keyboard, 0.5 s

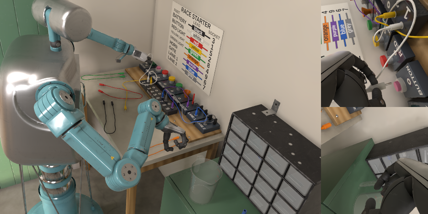R 144 859 919, 16 91 -39, 93 0 38, 12, tips 18 28 107, 17 66 108, 6 44 75. L 2 866 1715, 45 56 69, -85 4 52, 1, tips 18 -34 106, 20 -56 108, 6 -45 63. Base. Camera 994, 5 58 82, 100 -9 0

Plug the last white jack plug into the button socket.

L> d39 f35 w29 i1 e1 l1 x1 thumb 0 -1 -1
